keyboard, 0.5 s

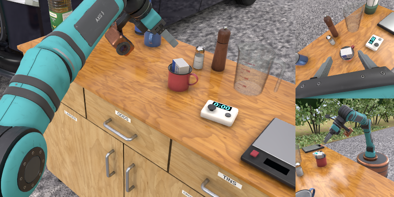R 77 411 909, 64 73 24, 35 1 -94, 80. Camera 607, 2 58 81, 100 -4 0

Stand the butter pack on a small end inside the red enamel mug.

esc
